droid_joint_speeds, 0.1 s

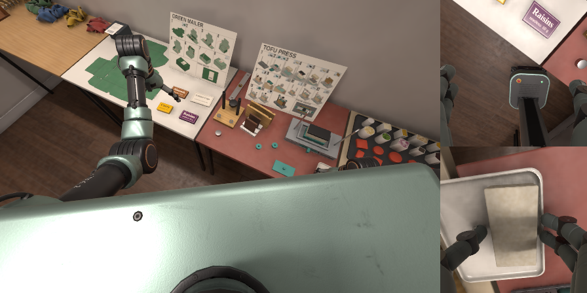R joints -38 54 90 54 -52 -49, 217 -522 34, 0 0 -100, 65 76 0, 61, tips 0 -40 145, 12 39 146, -12 39 147. L joints 37 -6 76 -5 -113 92, 589 193 266, 0 0 -100, 0 -100 0, 126, tips 0 75 145, 12 -74 147, -12 -74 147. Torso joints 945. Base. Camera 111 -9 832, 39 -4 -92, -11 -99 0

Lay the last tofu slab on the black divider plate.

[0.02, -0.02, -0.01, -0.01, -0.01, -0.01, 0.66, 0.000, 0.060, 0.000, 0.000, -0.060, 0.000, 0.000, -0.060, 0.000, 0.00, 0.00, 0.00, 0.00, 0.00, 0.00, 0.00, 0.000, 0.000, 0.000, 0.000, 0.000, 0.000, 0.000, 0.000, 0.000, 0.000, 0.000, 0.000, 0.00]
